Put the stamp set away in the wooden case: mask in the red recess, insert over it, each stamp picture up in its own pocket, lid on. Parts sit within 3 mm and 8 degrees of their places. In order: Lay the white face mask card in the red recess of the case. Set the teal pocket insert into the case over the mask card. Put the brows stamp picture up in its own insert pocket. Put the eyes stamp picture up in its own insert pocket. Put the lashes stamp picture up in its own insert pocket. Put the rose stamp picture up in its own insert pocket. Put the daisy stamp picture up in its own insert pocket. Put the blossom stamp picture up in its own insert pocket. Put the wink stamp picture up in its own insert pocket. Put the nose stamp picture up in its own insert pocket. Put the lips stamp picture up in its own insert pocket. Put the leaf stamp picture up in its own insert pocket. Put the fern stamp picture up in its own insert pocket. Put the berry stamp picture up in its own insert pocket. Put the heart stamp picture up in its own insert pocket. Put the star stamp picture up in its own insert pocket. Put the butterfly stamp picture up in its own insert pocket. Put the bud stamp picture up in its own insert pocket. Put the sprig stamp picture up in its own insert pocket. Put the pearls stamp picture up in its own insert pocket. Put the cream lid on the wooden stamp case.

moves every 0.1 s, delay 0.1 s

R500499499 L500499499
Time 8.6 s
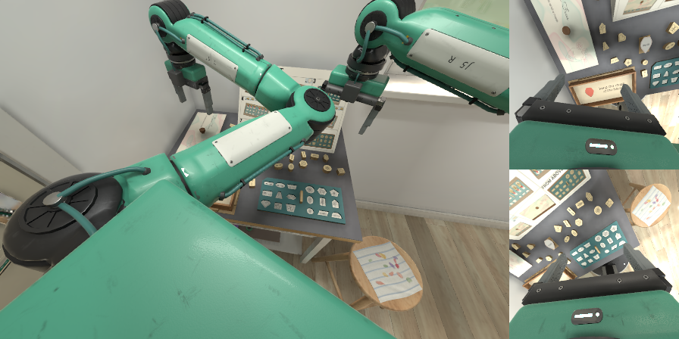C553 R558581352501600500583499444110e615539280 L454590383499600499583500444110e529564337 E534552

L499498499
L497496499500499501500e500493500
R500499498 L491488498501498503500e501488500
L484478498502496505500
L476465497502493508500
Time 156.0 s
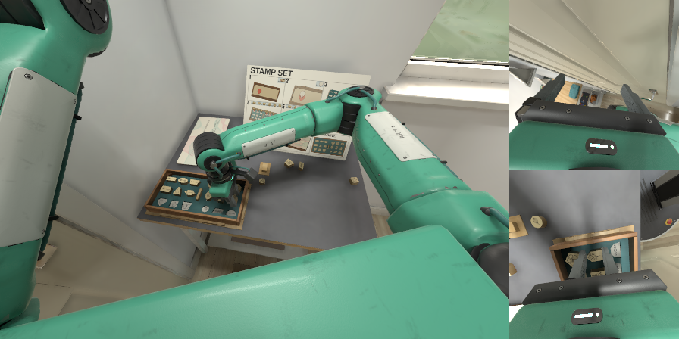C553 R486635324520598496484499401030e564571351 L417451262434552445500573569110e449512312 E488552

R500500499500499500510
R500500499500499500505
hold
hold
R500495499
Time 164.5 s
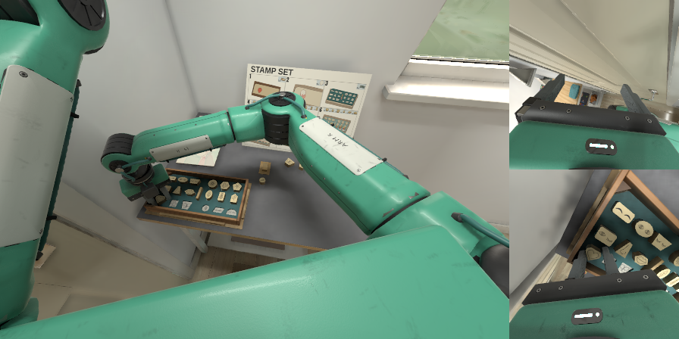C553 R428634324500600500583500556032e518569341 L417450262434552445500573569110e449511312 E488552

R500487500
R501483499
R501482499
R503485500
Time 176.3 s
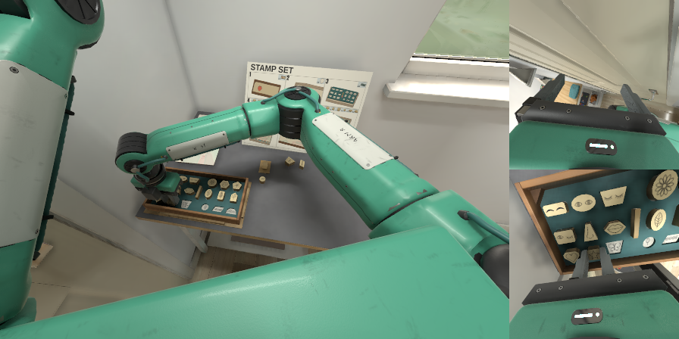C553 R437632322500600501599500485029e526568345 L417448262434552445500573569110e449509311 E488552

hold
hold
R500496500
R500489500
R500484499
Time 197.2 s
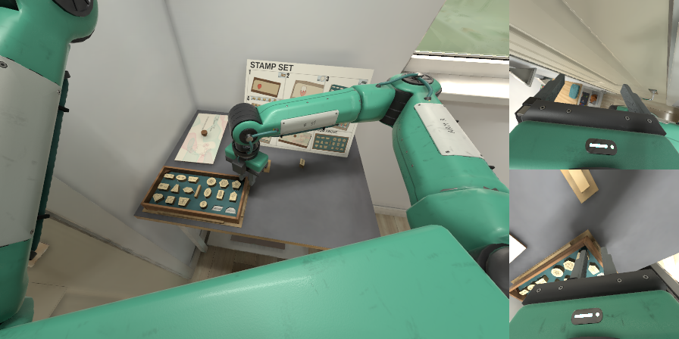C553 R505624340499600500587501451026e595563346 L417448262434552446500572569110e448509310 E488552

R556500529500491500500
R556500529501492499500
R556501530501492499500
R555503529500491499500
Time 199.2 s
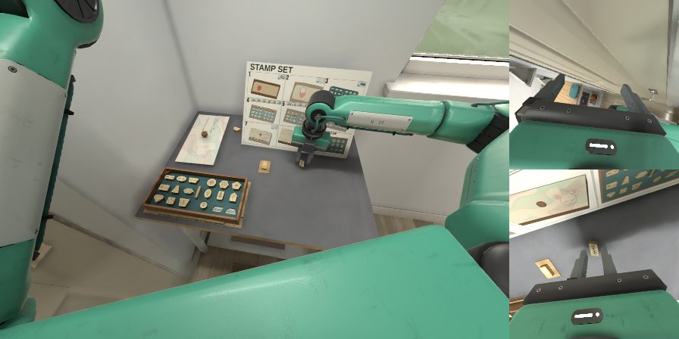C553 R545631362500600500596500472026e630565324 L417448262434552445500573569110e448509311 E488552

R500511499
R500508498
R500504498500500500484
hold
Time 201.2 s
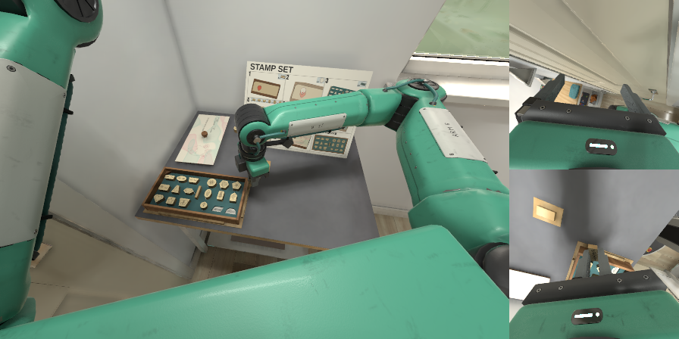C553 R495622330501600500528500404015e585565349 L417448262434552446500573569110e448509311 E488552

R450499467500529501500e441503510 Le500502502
R457498471500526500500
R464498477500521500500
R477503484500514500500
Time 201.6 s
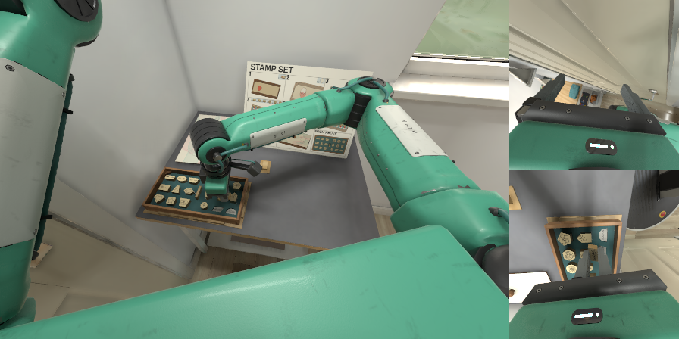C553 R476622318501600500491500400015e562566351 L417448262434552446500572569110e449509311 E488552

R488503492500507501500
R497506496
R500509498
R501508499
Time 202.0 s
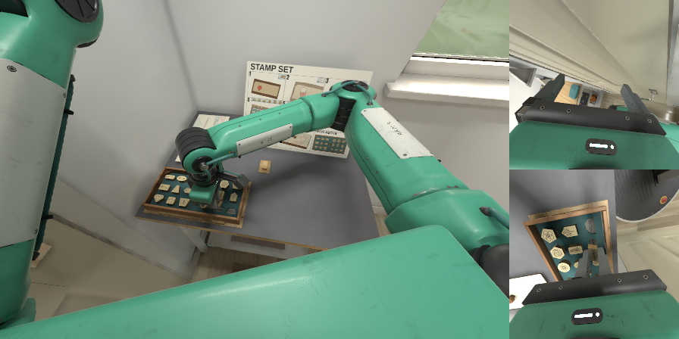C553 R473625316500600500485500401015e558568351 L417448262434552445500573569110e448509311 E488552

R500505500
hold
hold
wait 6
R501501499
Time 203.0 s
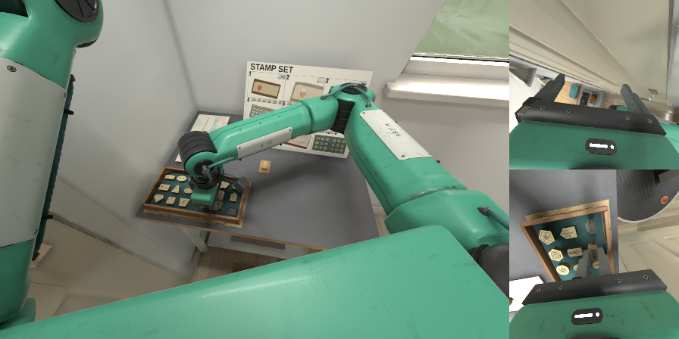C553 R473626316500600500485500401015e559569351 L417448262434552445500573569110e448509311 E488552

R501503499500501500500
R500506499
R500508499
R500508498
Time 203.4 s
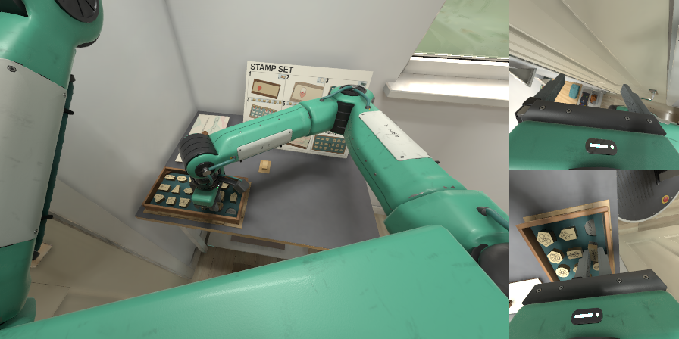C553 R473629316500600500484500401015e559571351 L417448262434552445500573569110e449509311 E488552

R500507499
R500506499
R501505499
hold
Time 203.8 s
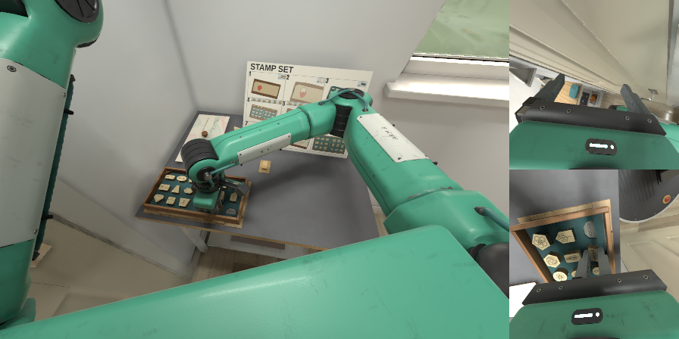C553 R473632316500600500484500401015e559573351 L417448262434552445500573569110e449509311 E488552

R500500499
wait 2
R500500499500500500510
R500500499500500500507
hold
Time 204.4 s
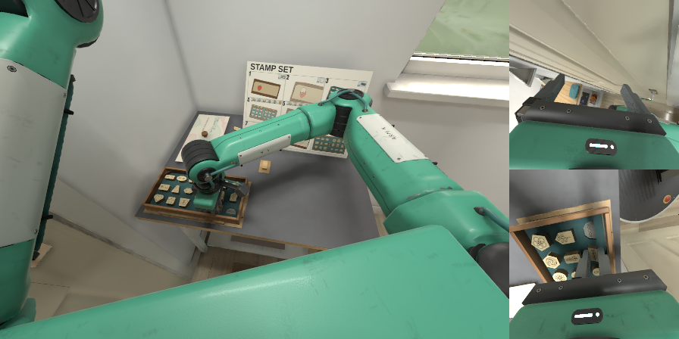C553 R473632316500600500484500401024e559573351 L417448262434552445500573569110e448509311 E488552

hold
R500495499
R500487499
R500481500
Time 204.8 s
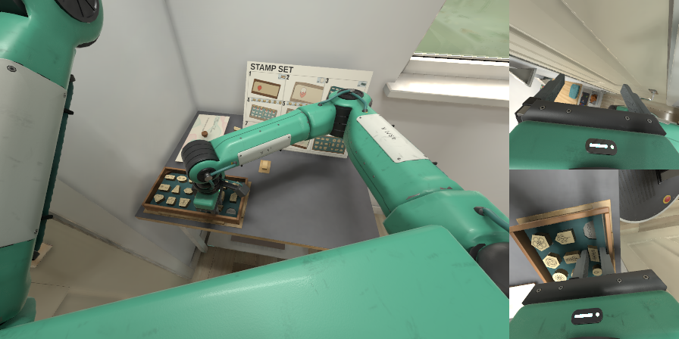C553 R473631316500600500484500401022e559571351 L417448262434552445500573569110e449509311 E488552

R500480500
R500484501500500500510
R499492505500500499500
R497497518501501498500
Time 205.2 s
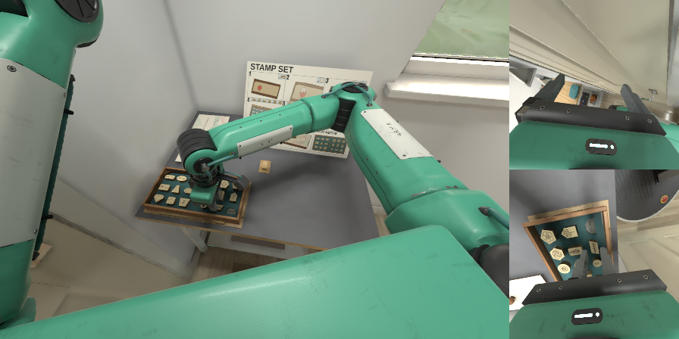C553 R473624316500600500484500401032e559568351 L417448262434552446500572569110e449509311 E488552

R494500534502503496500
R493500549502505494500
R493500558503505493500
R496500563503505493500
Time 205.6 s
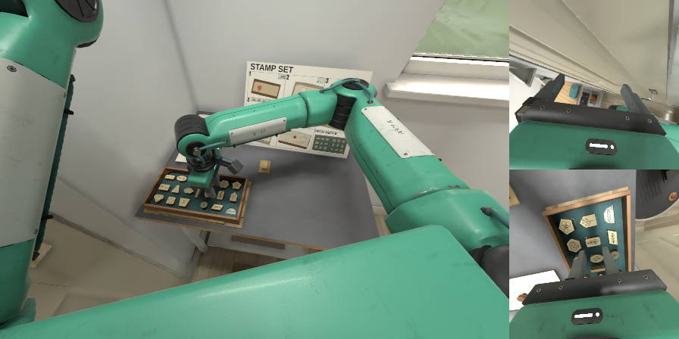C553 R471623333507600502479503402032e557565351 L417448262434552446500573569110e449509311 E488552

R499500564503506493500
R502500565503506493500
R504499565503506493500
R507500564503505492500
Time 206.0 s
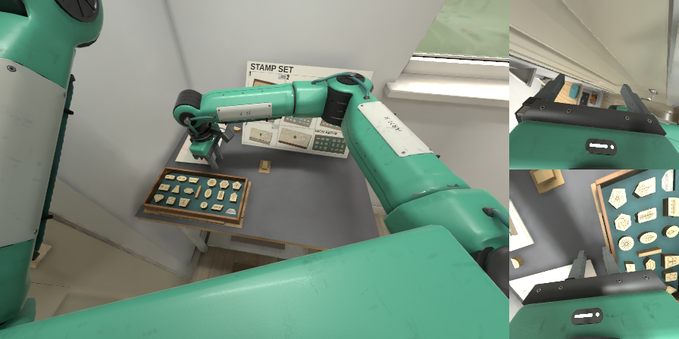C553 R471624361518598504471509405032e552562351 L417448262434552446500572569110e449509311 E488552

R511500565503505492500
R514500564503505492500
R516502563503506493500
R518505559502505493500
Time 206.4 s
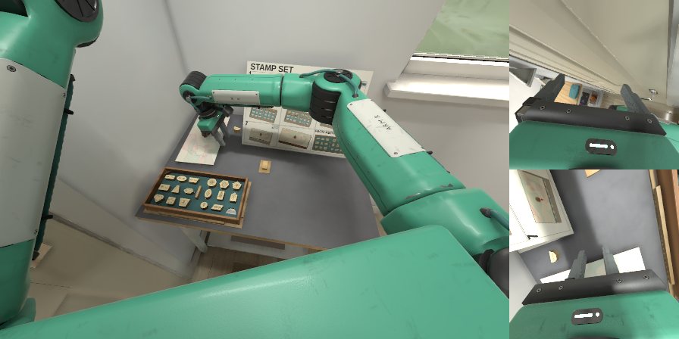C553 R475624389530595504465515408032e543561350 L417448262434552446500572569110e449509310 E488552

R519508552502504493500
R515508539502503495500
R510505523502502497500
R505502509
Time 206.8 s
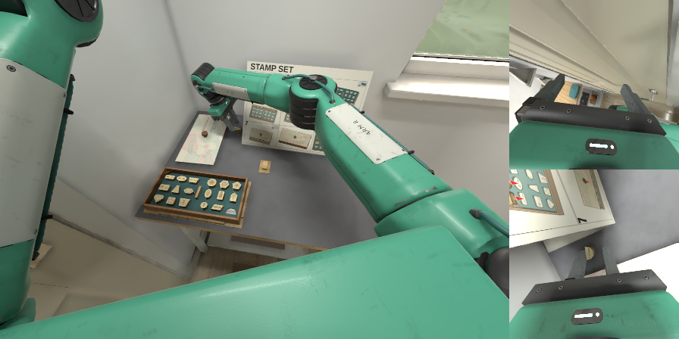C553 R482627409537593503460519410032e532564347 L417448262434552446500573569110e449509310 E488552

R502500502501500499500
hold
hold
hold
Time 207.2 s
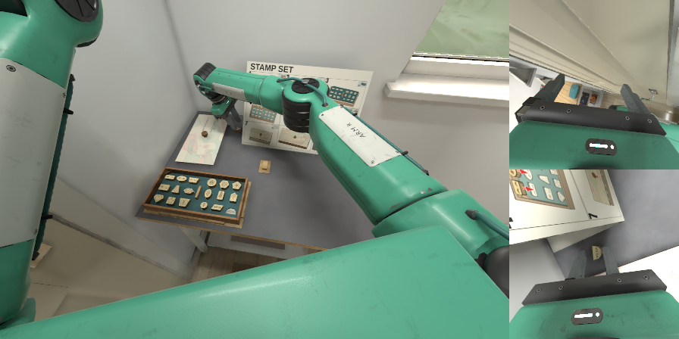C553 R483627410539592504460520410032e531564346 L417448262434552446500572569110e449509310 E488552

hold
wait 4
R500504499
R499509500
R499514500
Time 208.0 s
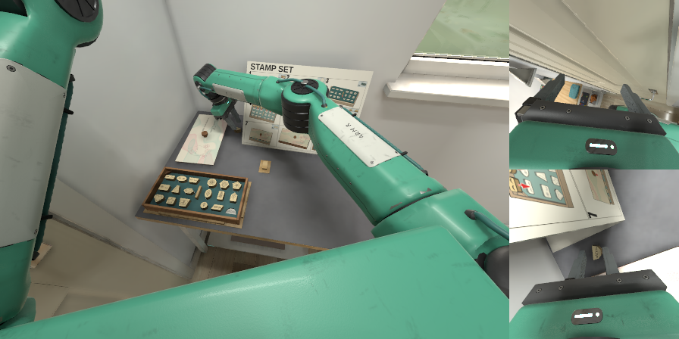C553 R483629411539592504460520410032e530566346 L417448262434552446500572569110e449509310 E488552

R500514499501499501500
R501511498
R501505498500500500481
hold
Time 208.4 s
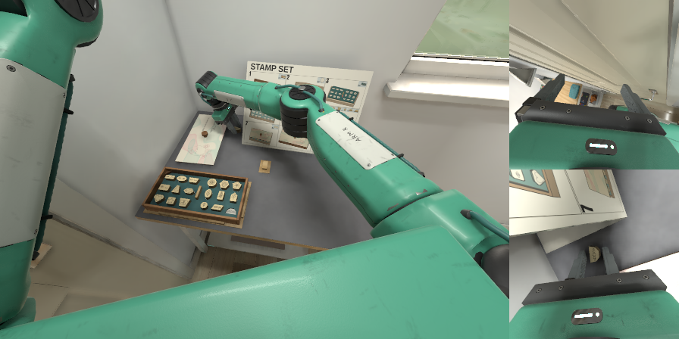C553 R483634411538592505461521410020e530568346 L417448262434552445500573569110e449509310 E488552

hold
hold
hold
R500494497500498500494
R499487493500494501500
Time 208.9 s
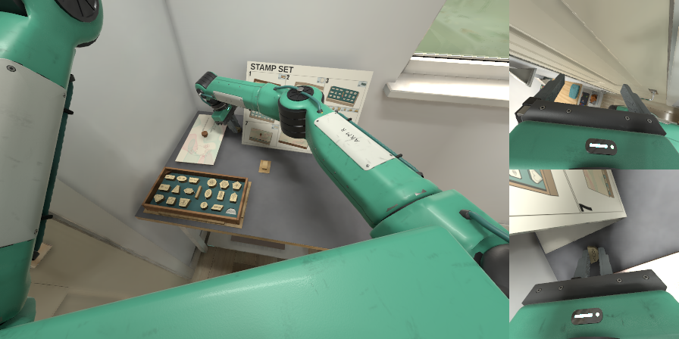C553 R483634411538592504461520410017e530568346 L417448262434552446500572569110e449509310 E488552

R497475485500485501500
R495467476499476501500
R493471468498469500500
R492481463497464500500
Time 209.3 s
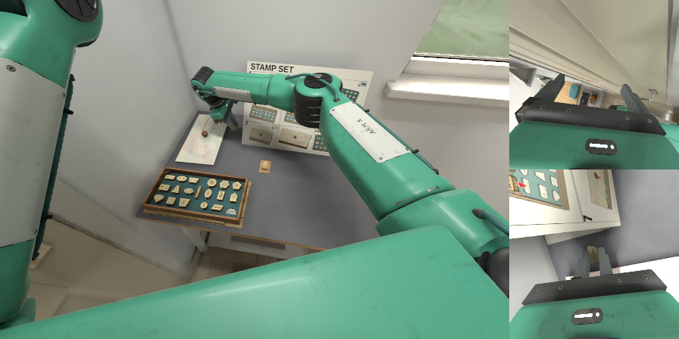C553 R481624403535593514486520403017e543559350 L417448262434552445500573569110e449509310 E488552

R492491461497461500500
R493497460497461500500
R494499460497461499500
R495499460497461499500
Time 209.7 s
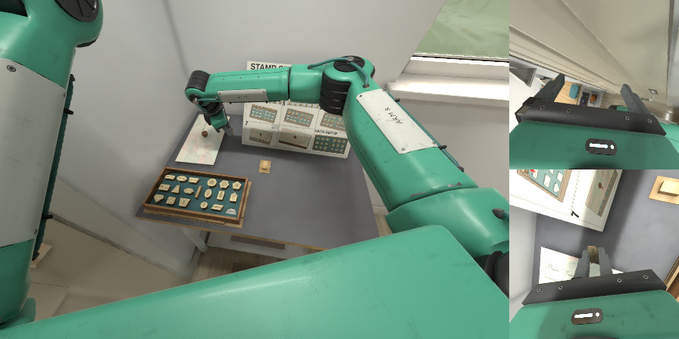C553 R477621387523593528541516410017e555554351 L417448262434552445500573569110e449509310 E488552

R496499460497461499500
R497499461498462498500
R498499461499462498500
R498499460499461498500
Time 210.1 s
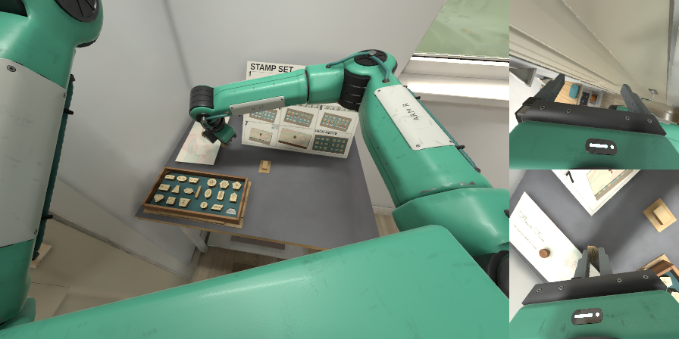C553 R476621370508594534584512447017e564551351 L417448262434552445500573569110e448509311 E488552

R500499460499461498500
R501499460499461498500
R502499461499462498500e515494498
R503499461500462497500
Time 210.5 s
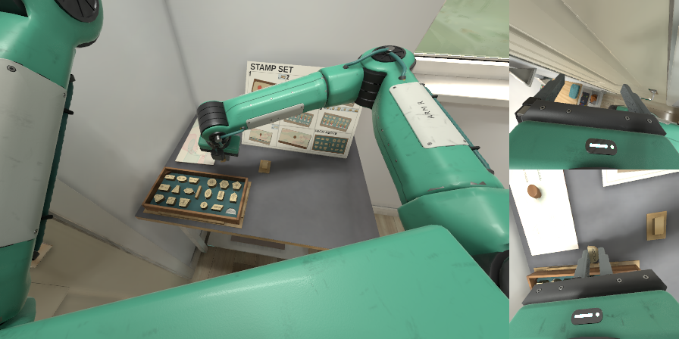C553 R476621353491594533600509503017e571549351 L417448262434552445500573569110e448509311 E488552

R504499461501462497500
R506499460501461498500
R507499461501462498500
R507499462501462498500
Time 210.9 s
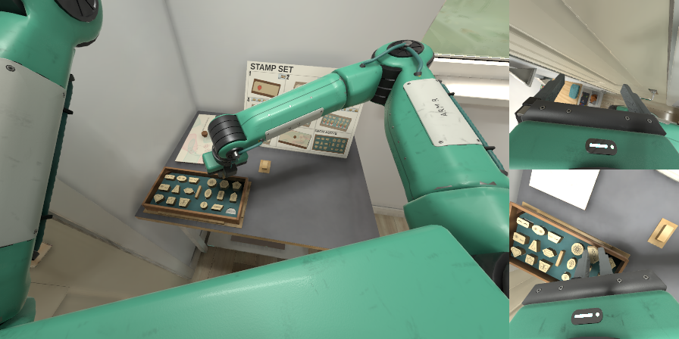C553 R478621337478594525582505557017e577548350 L417448262434552445500573569110e448509311 E488552

R507499462501462498500
R509499462501462499500
R509499466502465499500e509495498
R508500472502471499500e505495498
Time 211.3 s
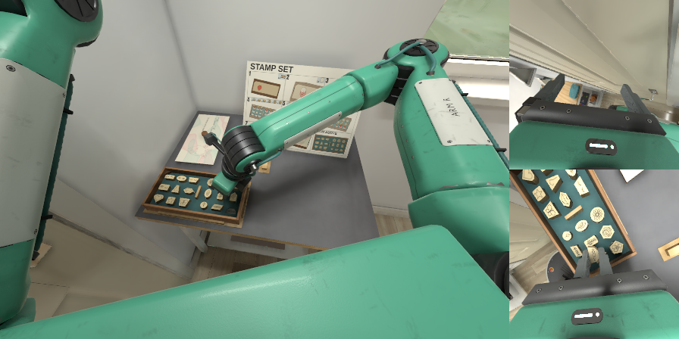C553 R481621321469595511539502592017e581546349 L417448262434552445500573569110e448509311 E488552

R505501481501482500500e503499499
R502504490500491500500
R501508496500496500500
R500512498
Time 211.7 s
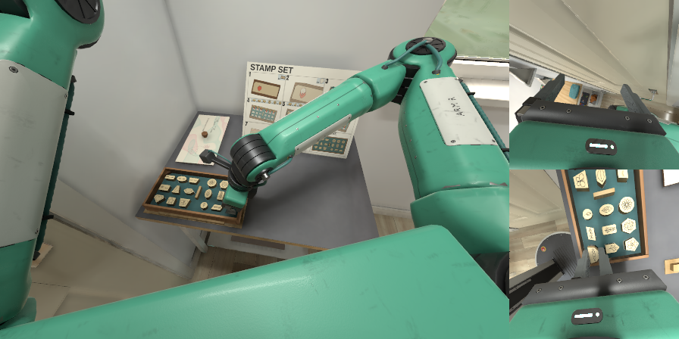C553 R483624314468595505515500599017e582548349 L417449262434552445500573569110e448509311 E488552

R499509499
R499506499
hold
hold
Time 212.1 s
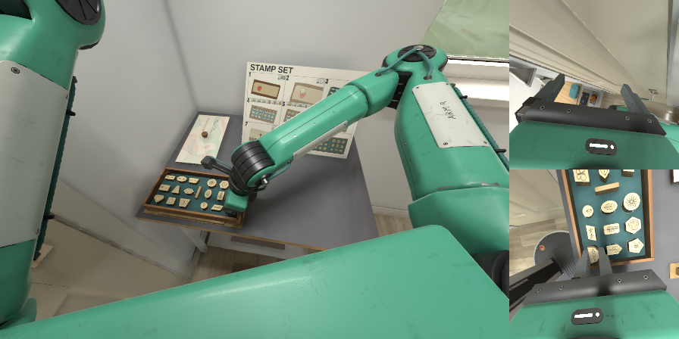C553 R483627314468595505515500599017e581550349 L417448262434552445500573569110e448509311 E488552

R500499499
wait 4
R499499499
hold
hold
hold
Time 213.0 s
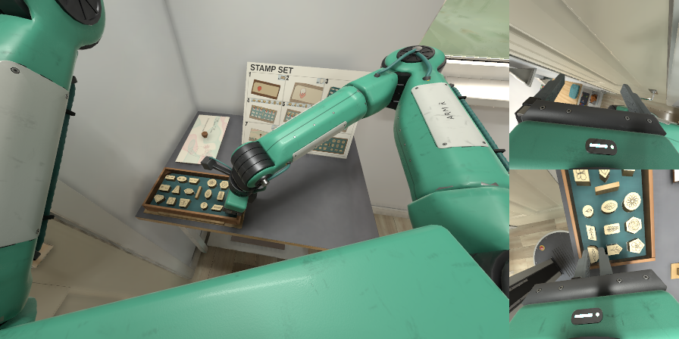C553 R483626314468595505516500599017e581550349 L417448262434552445500573569110e448509311 E488552

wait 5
R500502499501501496500
R501505499501501492500
R500507498
R500509499500500497500
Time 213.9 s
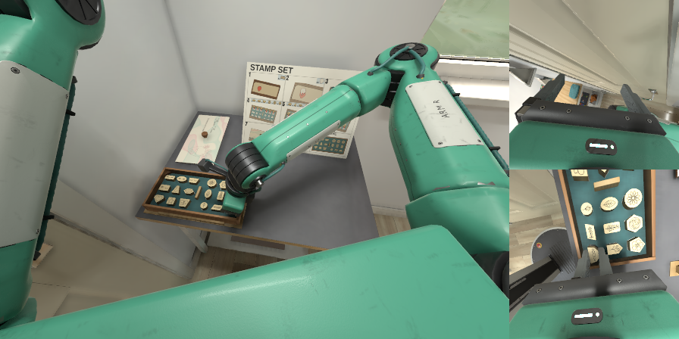C553 R483628314475597506516498599017e577549350 L417449262434552446500573569110e449509311 E488552

R501509499
R500508499
R499506499
R500505499
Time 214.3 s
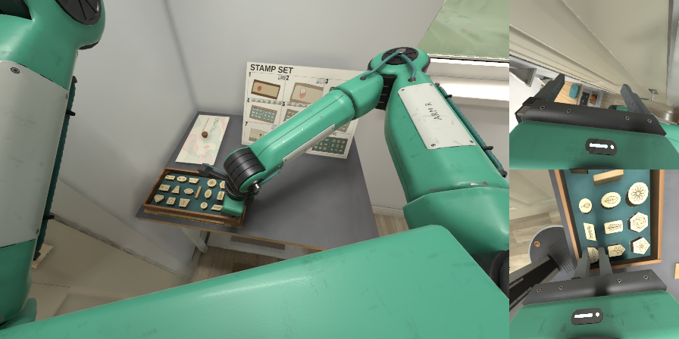C553 R483632314476597506516498599017e575551350 L417448262434552445500573569110e448509311 E488552

hold
hold
hold
R500500499500500500510
R500500499500500500507
